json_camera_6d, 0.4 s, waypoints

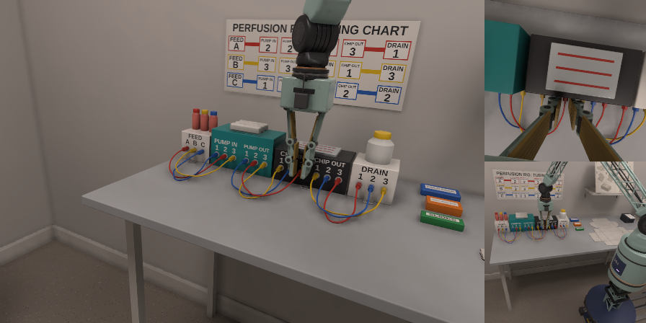R 155 18 863, -5 95 31, 89 19 -41, 19. Base. Camera 343, 6 -95 -32
{"arm": {"position": [0.155, 0.018, 0.863], "rotation": [0.444, -0.260, 0.857, 0.894, 0.185, -0.407], "gripper": 0.019}, "base": [0.000, 0.000, 0.000]}

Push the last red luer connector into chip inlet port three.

{"arm": {"position": [0.136, -0.041, 0.825], "rotation": [0.445, -0.260, 0.857, 0.894, 0.185, -0.408], "gripper": 0.019}, "base": [0.000, 0.000, 0.000]}
